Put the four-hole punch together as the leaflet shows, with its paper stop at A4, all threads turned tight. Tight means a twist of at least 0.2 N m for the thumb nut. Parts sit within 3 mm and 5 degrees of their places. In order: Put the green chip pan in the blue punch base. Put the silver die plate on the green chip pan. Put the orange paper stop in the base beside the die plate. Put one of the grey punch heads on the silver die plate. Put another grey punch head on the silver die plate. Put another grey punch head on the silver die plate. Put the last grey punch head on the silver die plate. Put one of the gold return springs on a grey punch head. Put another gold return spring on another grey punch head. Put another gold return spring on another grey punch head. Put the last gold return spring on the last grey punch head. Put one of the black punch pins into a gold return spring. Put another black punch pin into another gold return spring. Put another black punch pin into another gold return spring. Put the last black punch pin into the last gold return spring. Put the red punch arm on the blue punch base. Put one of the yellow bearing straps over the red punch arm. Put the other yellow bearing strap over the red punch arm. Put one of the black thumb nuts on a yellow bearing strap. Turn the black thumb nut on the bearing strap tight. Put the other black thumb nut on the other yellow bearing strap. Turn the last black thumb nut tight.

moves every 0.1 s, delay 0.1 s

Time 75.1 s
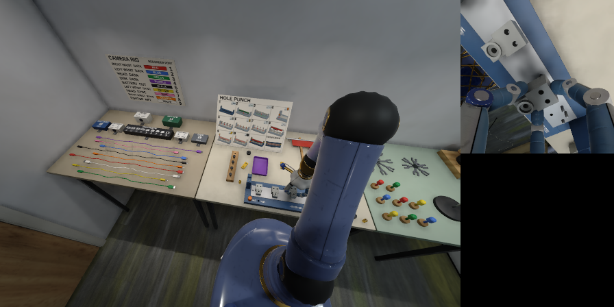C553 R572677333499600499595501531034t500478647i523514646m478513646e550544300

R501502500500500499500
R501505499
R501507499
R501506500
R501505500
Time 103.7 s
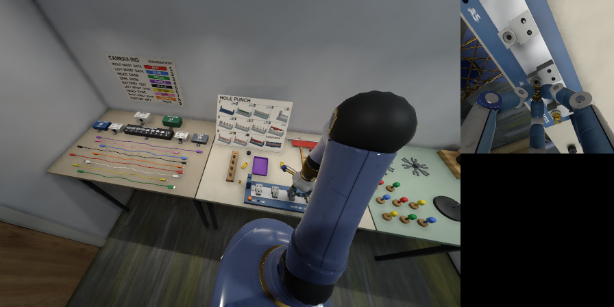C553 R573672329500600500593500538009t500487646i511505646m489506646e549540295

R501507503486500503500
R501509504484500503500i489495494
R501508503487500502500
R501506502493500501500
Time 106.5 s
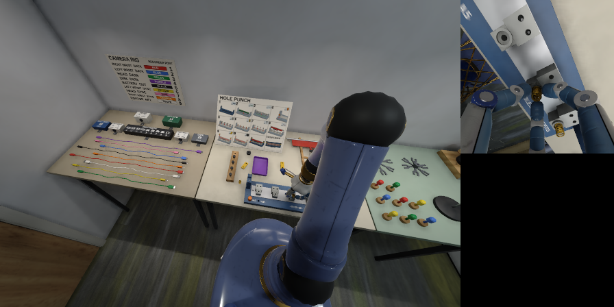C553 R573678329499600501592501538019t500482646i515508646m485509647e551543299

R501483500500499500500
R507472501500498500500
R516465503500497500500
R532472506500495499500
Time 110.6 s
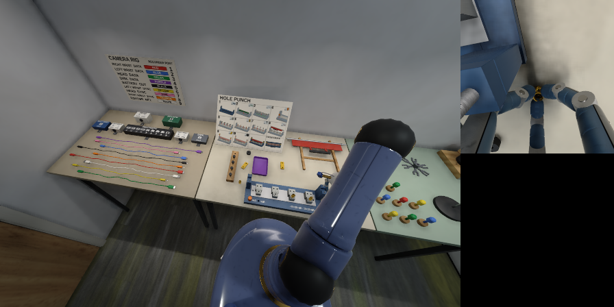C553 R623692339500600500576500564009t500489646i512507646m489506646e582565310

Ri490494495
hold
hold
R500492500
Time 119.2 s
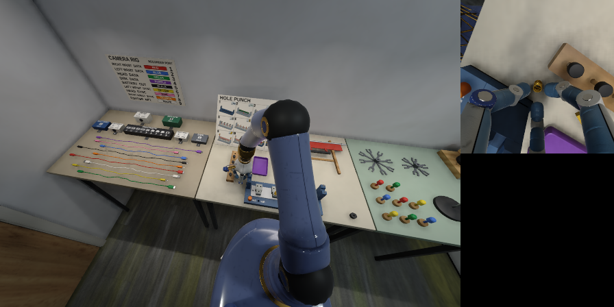C553 R512689354492599490512511599022t500481646i516510646m484509647e527558316

R500511500
R500507500
hold
hold
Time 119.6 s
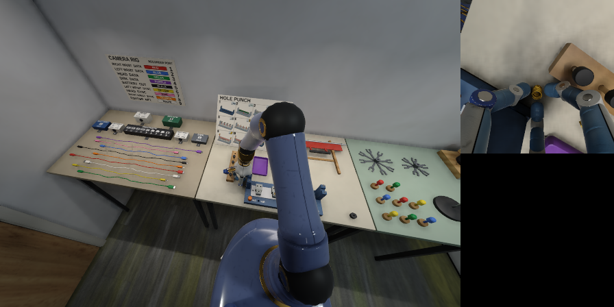C553 R511691354492599491512510599022t500481646i516510646m484509647e527560317

hold
Rt500503500i498499500m502499500
Rt500505500i496498500m504498500
Ri496497500
Rt500505500i496497500m504497500
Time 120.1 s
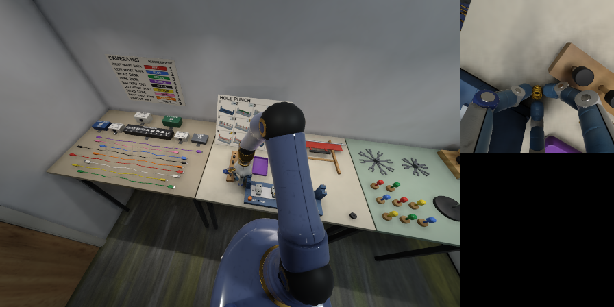C553 R511691354492599491512510599013t500486647i513508646m487508647e527560317

Rt500505500i496497500m504497500
Rt500503500i496497500m505497500
Rt500502499i497498498m504498498
Rt500506496i492496495m508496495
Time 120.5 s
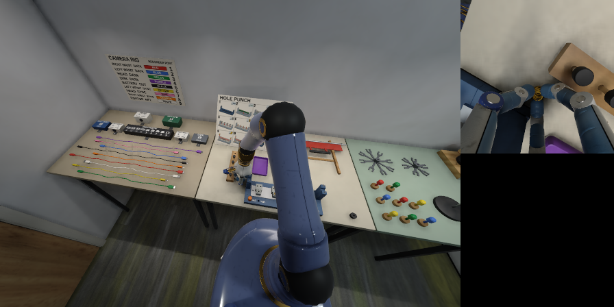C553 R511691354492599491512510599010t500487647i512506647m489507647e527560317

Rt500509494i489494492m511494492
Rt500509495i489494493
Rt500508496i490494494m510494494
hold
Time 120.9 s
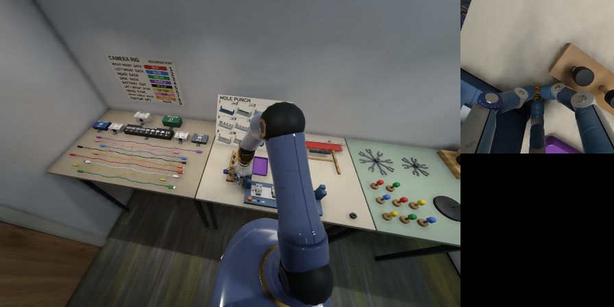C553 R511691354492599491512510599009t500488646i511506646m489506646e527560317

hold
R500493500
R500483500
R500468499
R500455499
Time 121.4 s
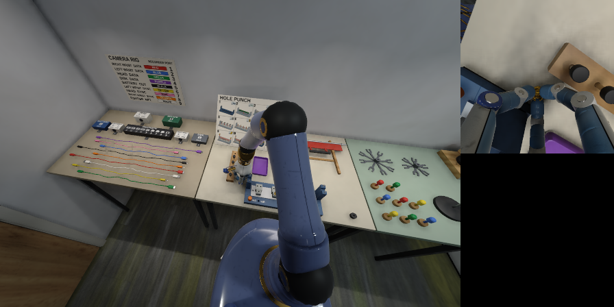C553 R511686354492599491512510599009t500488646i511506646m489506646e528555313

R501450498499501500500
R503453497499502500500
R510465489499505500500
R519478480500509500500
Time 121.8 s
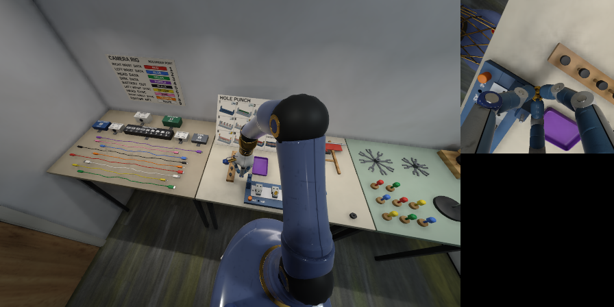C553 R512666353492599491514510599009t500488646i511506646m489506646e531545301

R531491470500513500500
R539501465500516500500
R538512468499515500500
R530520476499512500500
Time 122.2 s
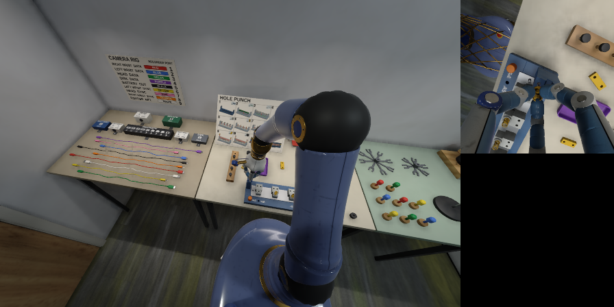C553 R528665339490599494535509593009t500488646i511506646m489506646e537539293

R518521486499507500500
R509516493
R503508498
R500502500
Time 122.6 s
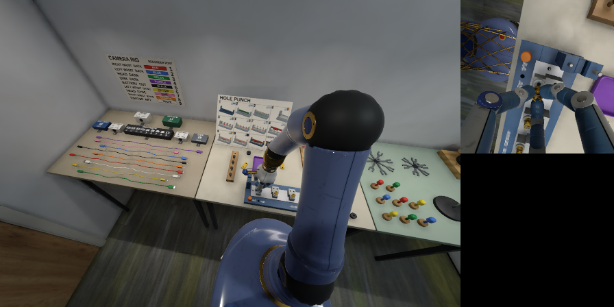C553 R533672335489599494541510591009t500488646i511506646m489506646e539540296

hold
R500500500
R501501500499501500500
R501504502493501501500
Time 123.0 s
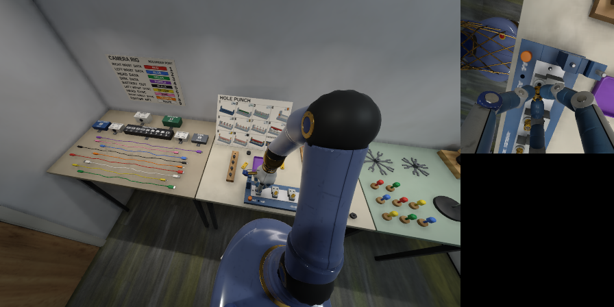C553 R533672335489599494541510591009t500488646i511506646m489506646e539541296

R501507503487500502500
R502509505484499502500
R502509504485500502500
R500508502491500502500
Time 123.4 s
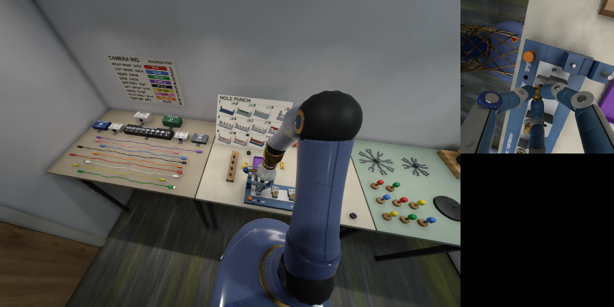C553 R533675336487596475541528587009t500488646i511506646m489506646e539548307

R500506501497500501500
R500503500
R500502500
R500502501i490495495m509493495
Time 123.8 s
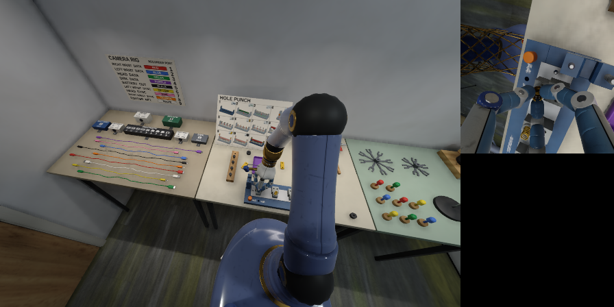C553 R533677336486594470541533585009t500488646i511506646m489506646e539550309

R500502502
R500502501501500500500
R500501500503500500500
R500501498507500499500
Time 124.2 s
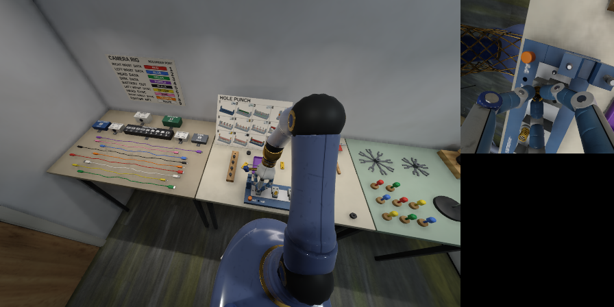C553 R533678337486595471541532586009t500488646i511506646m488506646e539550309

R500500496511500498500
R499500495515500497500
R499501495515500497500
R499500497509500498500
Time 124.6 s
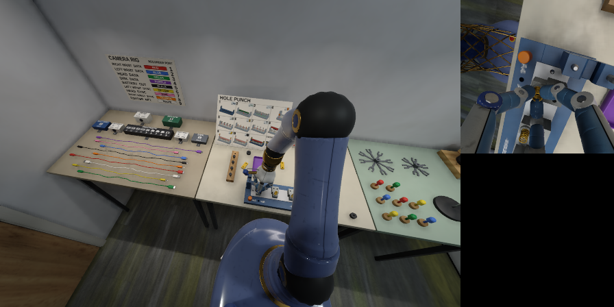C553 R533678336489599488541515590009t500488646i510506646m488506646e539545302

R500500499
R500500500501500500500
hold
Rm511494494
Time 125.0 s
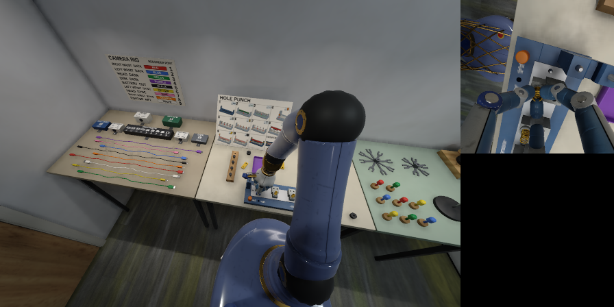C553 R533678335490599494542510590009t500488646i510506646m488506646e539544301

Rt500506497i493496496m508496495
Rt500502499i498498499m503498499
Rt500499500i501500500m499500500
R500500500500499500500t500499500i501501500m499500500
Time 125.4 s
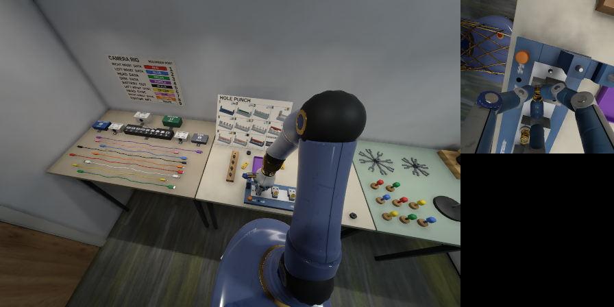C553 R533678335490599494542510590011t500487646i512507646m488506646e539544301

Rt500498500i501501500m498501500
Rt500498500i502501500m498501500
Rt500496500i503502500m497502500
hold
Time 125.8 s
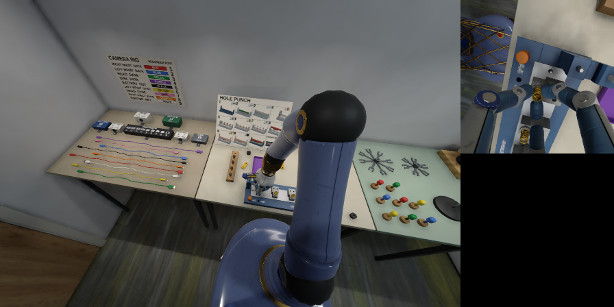C553 R533678335490599494541510591015t500485646i513508646m486507646e539544301

R500498500
R500491500t500497500i503502500m498502500
R499482500m498502500
R496470503
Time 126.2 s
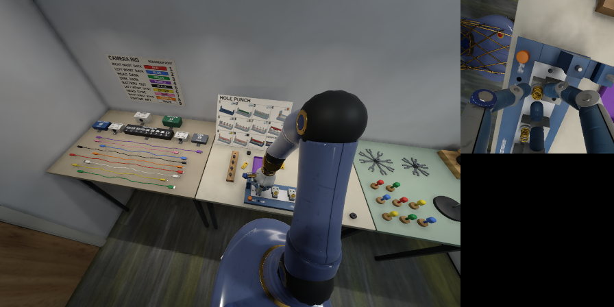C553 R533676335490599494541510591022t500481646i516510646m484509646e539542298

R490464508500500499500
R477472517500500498500
R462485527501500497500
R452496535502500496500
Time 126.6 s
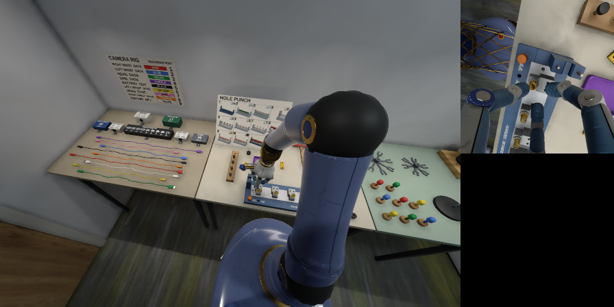C553 R523663343492600495541508591025t500480646i517510646m482510646e533539293

R448503537503500495500
R450515535503500496500
R456524531503500497500
R471524522503500498500
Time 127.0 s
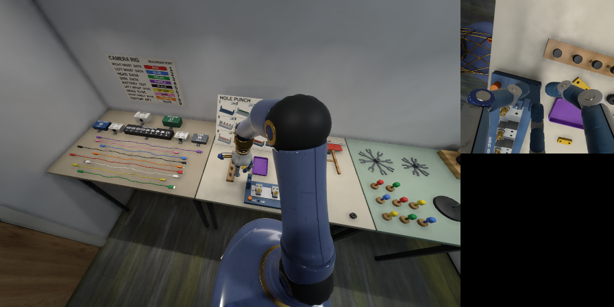C553 R505667356498600497541503591025t500480646i517510646m482510646e520548303

R484519512
R494511504
hold
hold
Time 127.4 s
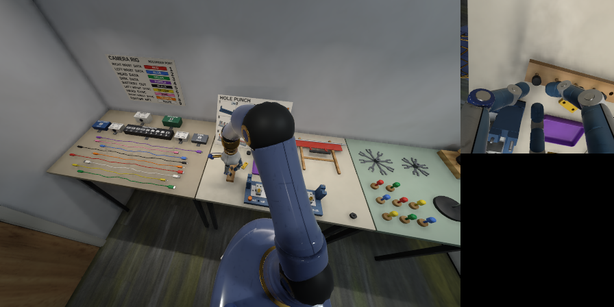C553 R499674360500600499541501591025t500480646i518510646m482510646e516553306

hold
R500504500
R500508500
R499512499
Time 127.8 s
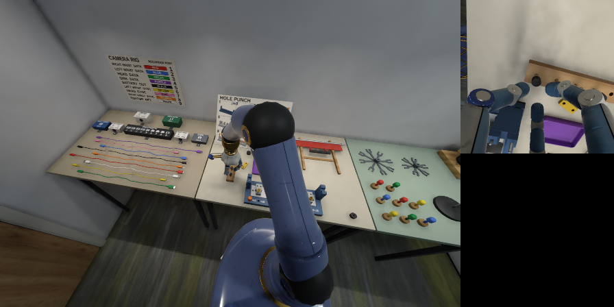C553 R499676360499600500541501591025t500480646i518510646m482510646e516553307

R499515499501500500500
R500515499
R500513499
R500509500
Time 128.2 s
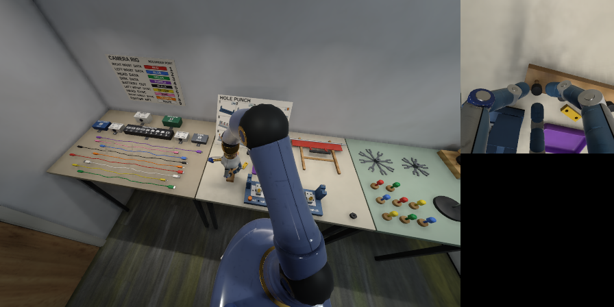C553 R498682360500600500541500591025t500480646i518510646m482510646e515556310

R500505500
hold
hold
R500500500
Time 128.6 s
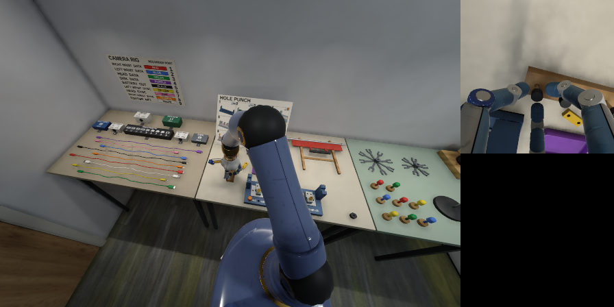C553 R498683360499600501541500591025t500480646i517510646m482510646e515557310

hold
Rt500502500i499499500m502499500
Rt500504500i497498500m504498500
Rt500504500
Rt500504500i497498500m504497500
Rt500504500i496498500m504497500
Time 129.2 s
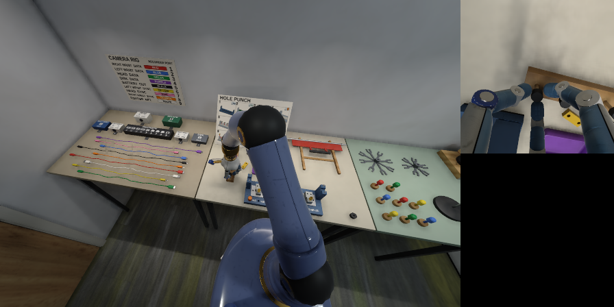C553 R498683360499600501541500591017t500484646i515509646m486508647e515557310

Rt500504500i496498500m504497500
Rt500504500i496498500m505497500
Rt500502499i497498498m504498498
Rt500505497i493495496m508496495
Rt500508495i489493493m511494492
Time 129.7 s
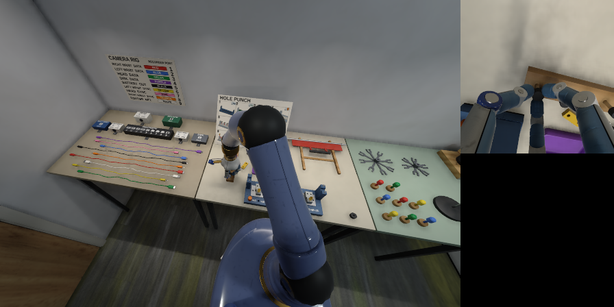C553 R498683360499600501541500591012t500486647i513507647m489506647e515557310

Ri490494494m510494494
hold
hold
R500492500i490495495
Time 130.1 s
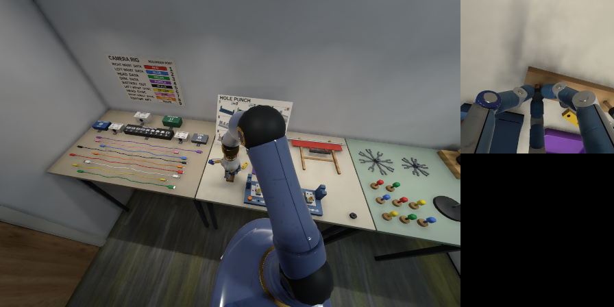C553 R498683360499600501541500591011t500487646i513507646m489506646e515557310

R501482500
R504465497
R509453493500499500500
R521450484499498500500
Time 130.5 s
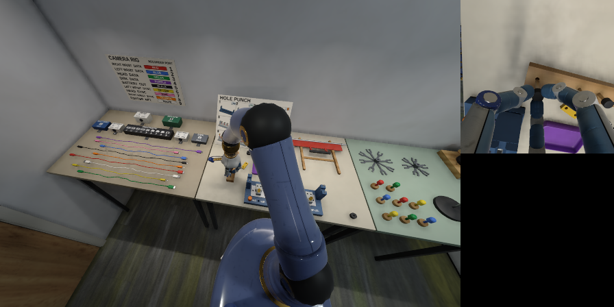C553 R500670359499600501541499591011t500487646i512507646m489506646e518549303

R534455476499497500500
R545469468499497500500
R550484463499497500500
R550499463499496500500
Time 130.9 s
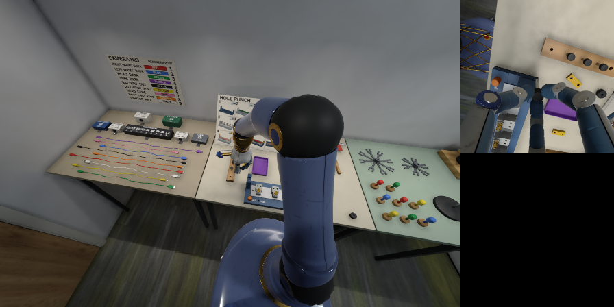C553 R515656348499600501538499593011t500487646i512507646m489506646e530537288

R545510467
R534515475499498499500
R521514484499498499500
R510509492
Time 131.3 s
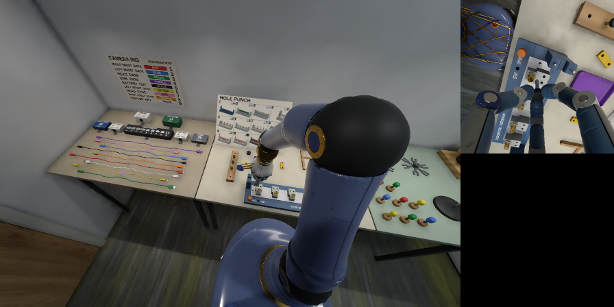C553 R532660336499600501534499594011t500487646i512507646m489506646e536535284

hold
hold
hold
R500503501
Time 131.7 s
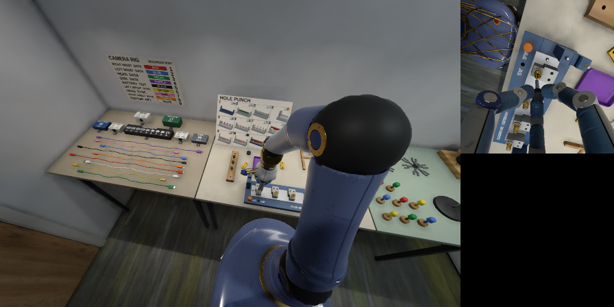C553 R533662335499600501533500594011t500487646i512507646m489506646e536535284

R501507501501500501500
R501509501
R500509500501500501500
R500510500
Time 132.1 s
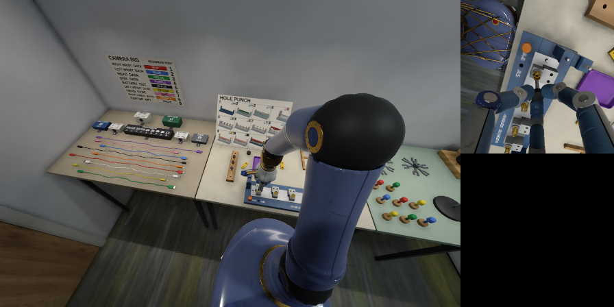C553 R533665335498600502533499594011t500487646i512507646m489506646e536536287

R500511500
R500511500
R500512499
R500511500
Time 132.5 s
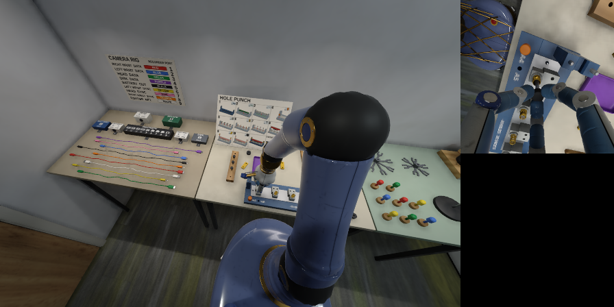C553 R533670335498600502533499594011t500487646i512507646m489506646e536538291

R500510500
R500509500
R501509500
R501507500
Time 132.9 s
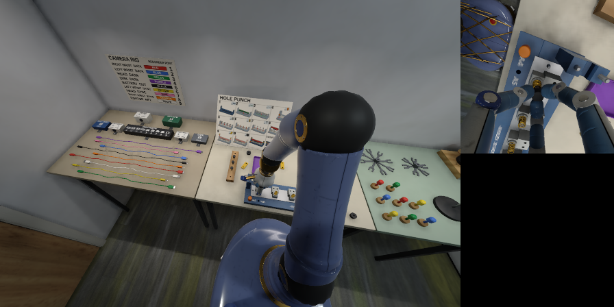C553 R533675335498600502533499594011t500487646i512507646m489506646e535540295

R500504500
R500502500
R500501500
hold
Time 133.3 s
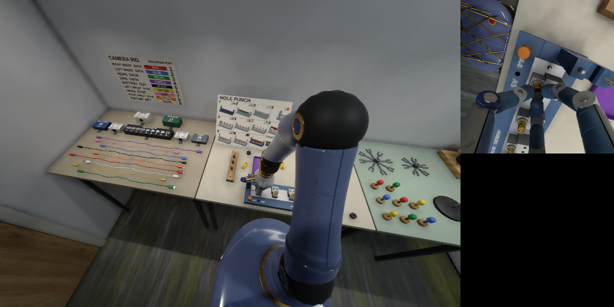C553 R533676335498600502533499594011t500487646i512507646m489506646e535541296

hold
Rt500505497i493495496m508497496
R500500500500499500500t500502499i497498499m503499499
Rt500499500i500501500m499500500
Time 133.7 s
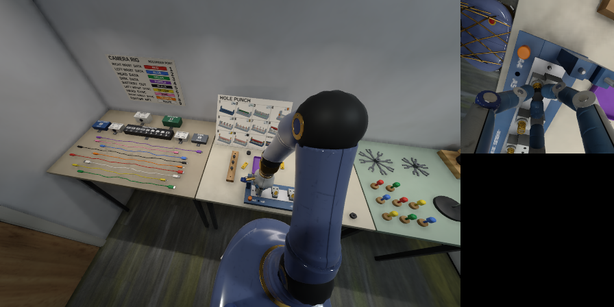C553 R533676335498600502533499595011t500486646i513507646m489506646e535541296

Rt500499500i501501500m499500500
Rt500498500i501501500m498501500
Rt500498500i502501500m498501500
Rt500497500i503502500m497502500
Rm497502500
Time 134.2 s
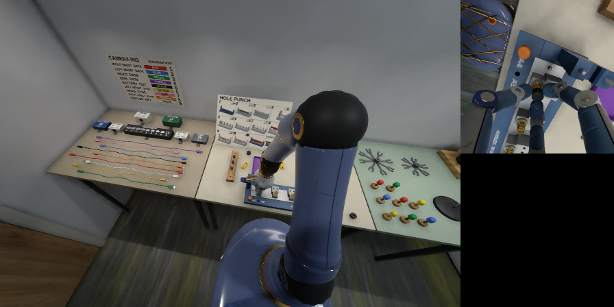C553 R533676335498600502532499595019t500483646i516509646m485508646e535541296

R500498500t500498500m497502500
R500491500t500498500
R499483501m498501500
R494473506t500498500i501500500m499501500
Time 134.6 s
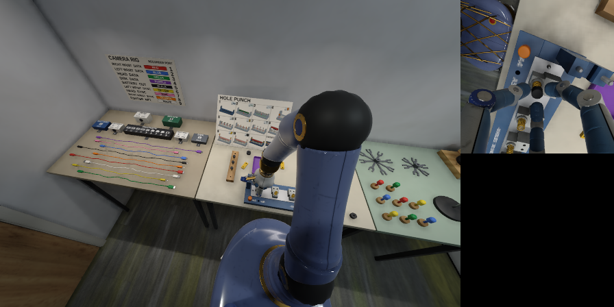C553 R533673335498600502532499595023t500481646i517510646m483509646e535539293

R487468514
R476477526
R466490537499500499500e479510515
R459500545
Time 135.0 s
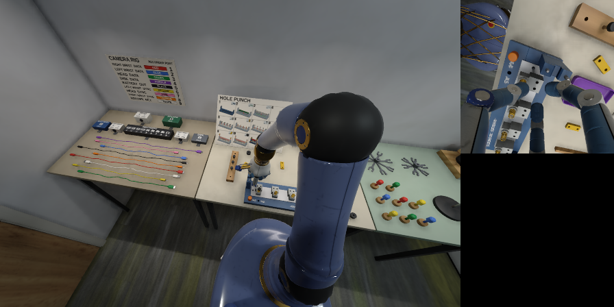C553 R521663348499600501532499595025t500479646i518510646m482510646e531539291

R455506547499500499500
R457516546
R461524542
R470523531501500500500
